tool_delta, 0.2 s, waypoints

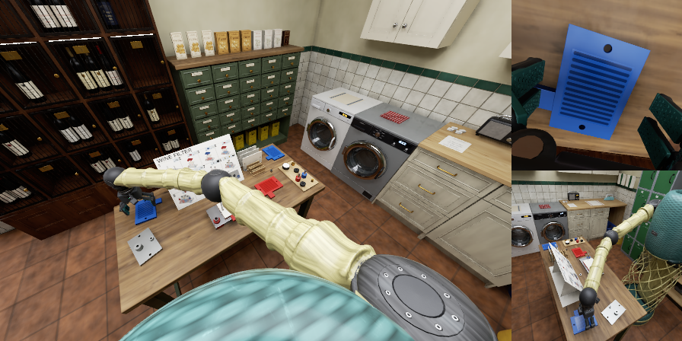R -598 764 503, 0 100 0, -90 0 -45, 112. Base. Camera 816, 0 70 71, 100 0 0

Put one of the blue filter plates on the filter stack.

R500500504 B500500500
